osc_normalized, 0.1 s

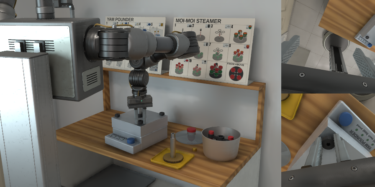R 414 -199 143, 0 -1 -100, -55 84 -1, 24. L 559 296 590, 0 0 -100, 0 -100 0, 110. Camera -965 -808 703, 88 39 -27, 39 -92 -3

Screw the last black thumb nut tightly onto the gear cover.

[-0.002, 0.003, 0.000, -0.003, -0.003, -0.062, 0.30, 0.000, 0.000, 0.000, 0.000, 0.000, 0.000, -1.00]
